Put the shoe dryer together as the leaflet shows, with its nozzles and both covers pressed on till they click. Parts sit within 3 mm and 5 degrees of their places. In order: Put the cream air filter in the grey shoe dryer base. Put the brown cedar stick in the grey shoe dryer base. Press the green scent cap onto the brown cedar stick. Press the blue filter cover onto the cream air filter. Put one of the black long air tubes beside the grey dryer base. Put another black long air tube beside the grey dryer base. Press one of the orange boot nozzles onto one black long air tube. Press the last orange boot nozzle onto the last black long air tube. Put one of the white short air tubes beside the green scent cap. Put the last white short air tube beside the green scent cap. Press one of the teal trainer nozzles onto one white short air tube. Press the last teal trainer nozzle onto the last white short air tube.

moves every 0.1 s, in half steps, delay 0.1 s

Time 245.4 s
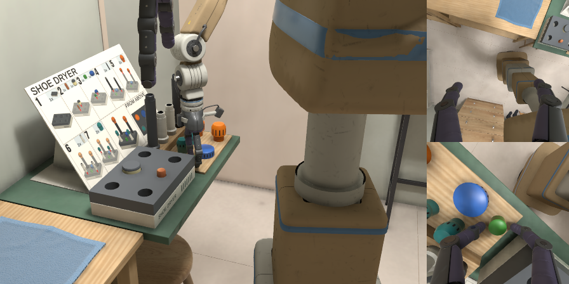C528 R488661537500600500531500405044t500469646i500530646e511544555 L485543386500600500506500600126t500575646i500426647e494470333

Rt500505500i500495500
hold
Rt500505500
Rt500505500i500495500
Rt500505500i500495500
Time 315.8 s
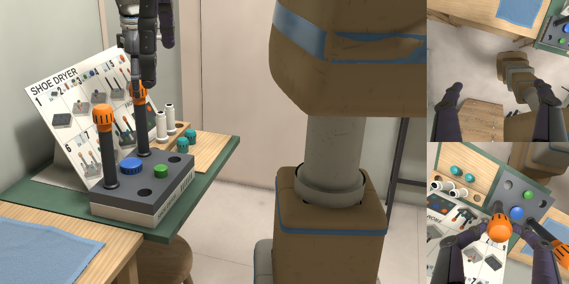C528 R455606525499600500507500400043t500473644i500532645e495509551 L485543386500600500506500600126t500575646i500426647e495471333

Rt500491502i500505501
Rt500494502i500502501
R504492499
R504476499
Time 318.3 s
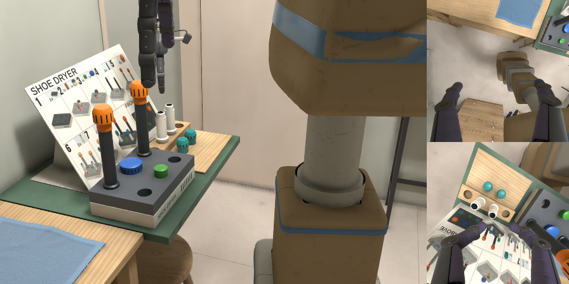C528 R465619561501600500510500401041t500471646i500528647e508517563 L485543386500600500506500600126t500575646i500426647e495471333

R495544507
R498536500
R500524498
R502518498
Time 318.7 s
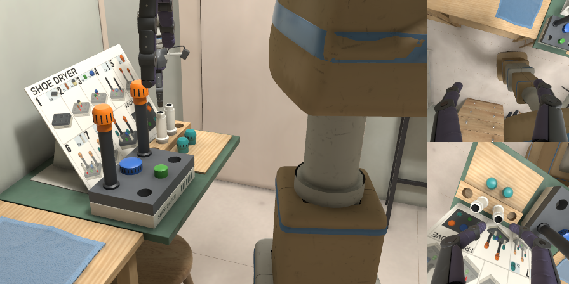C528 R464629563500600500510500401041t500471646i500528647e505523560 L485543386500600500506500600126t500575646i500426647e495471333

R502512498
R503508497
hold
hold
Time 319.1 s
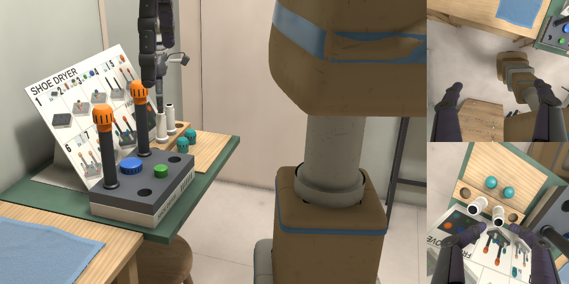C528 R464632563500600500510500401041t500471646i500528647e505524559 L485543386500600500506500600126t500575646i500426647e495471333

hold
hold
hold
R502496498
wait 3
R502510498
R503526495
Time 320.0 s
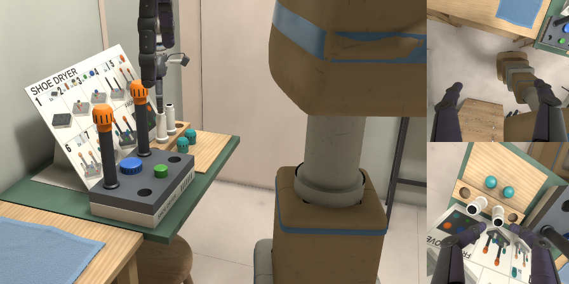C528 R464633562500600500510500401041t500471646i500528647e505525559 L485543386500600500506500600126t500575646i500426647e495471333

R503536497
R503538497
R502530498
R502518498
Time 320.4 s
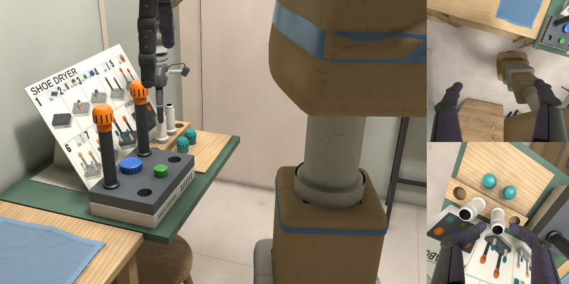C528 R464641562500600500510500401041t500471646i500528647e503531555 L485543386500600500506500600126t500575646i500426647e495471333

R504506499
R504500499
hold
hold
Rt500505500i500494500
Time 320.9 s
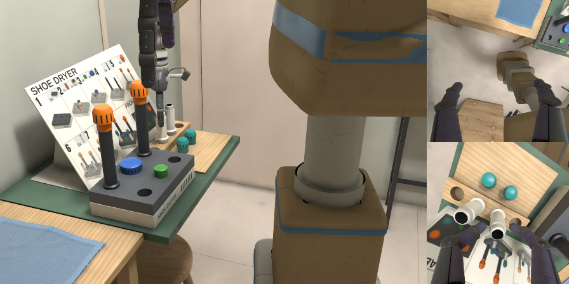C528 R464642562500600500510500401041t500471646i500528647e503533554 L485543386500600500506500600126t500575646i500426647e495471333

hold
Rt500505500
Rt500505500i500494500
Rt500505500i500494500
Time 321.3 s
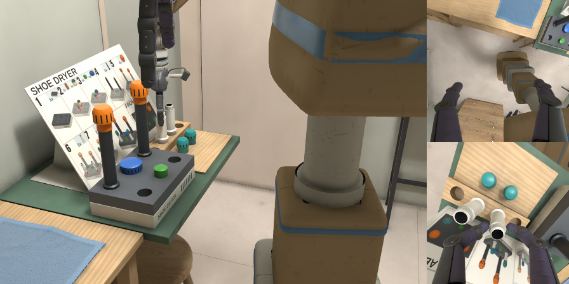C528 R464642562500600500510500401029t500477646i500522647e503533554 L485543386500600500506500600126t500575646i500426647e495471333

Rt500505500i500494500
Rt500507498i500488496
Rt500515494i500477490
R502494498t500521490i500468483
R502476498i500469485
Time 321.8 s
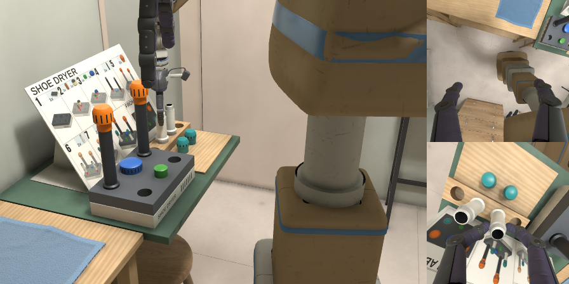C528 R464642562500600500510500401024t500479646i500520647e503532554 L485543386500600500506500600126t500575646i500426647e495471333

R503456497t500522491i500468485
R510450488
R513454475
R518458453e505466515
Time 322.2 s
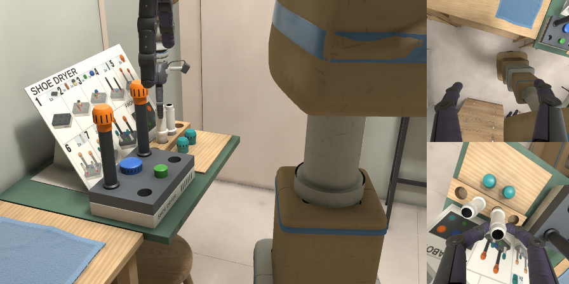C528 R464635561500600500510500401023t500480646i500519646e506525559 L485543386500600500506500600126t500575646i500426647e495471333

R524458431
R526460412
R523462401
R521464393
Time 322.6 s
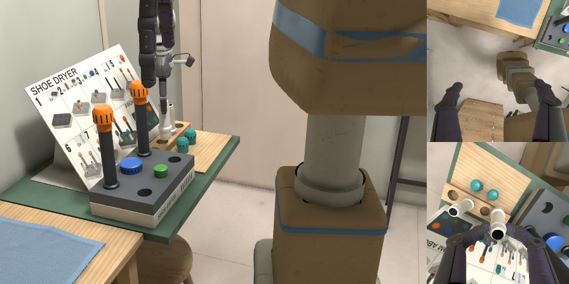C528 R469627546499600501510501401023t500480646i500519646e506520561 L485543386500600500506500600126t500575646i500426647e494470333

R515466390
R510468389e456492457
R506472390
R498474392
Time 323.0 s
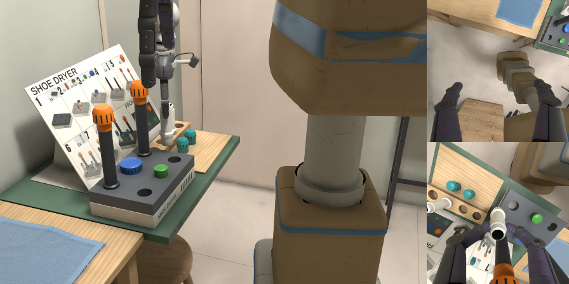C528 R471621523499600501510501401023t500480646i500519646e499518554 L485543386500600500506500600126t500575646i500426647e495471333

R494478391
R488482392
R485486395
R482490400498500498500e460502413
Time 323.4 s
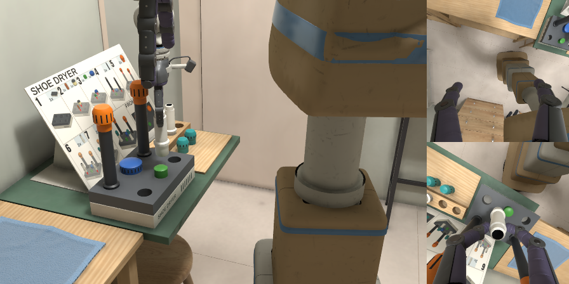C528 R469617501500600501510501401023t500480646i500519646e489519538 L485543386500600500506500600126t500575646i500426647e495471333

R478496411
R478504427
R481512443
R485520460
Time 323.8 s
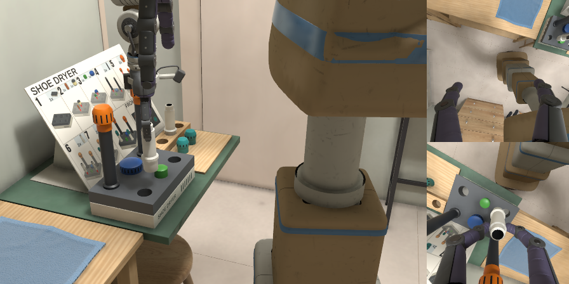C528 R464617483501600500510500400023t500480646i500519646e484521523 L485543385500600500506500600126t500575646i500426647e495470333

R491526477
R498524490
R502520498
R502514500
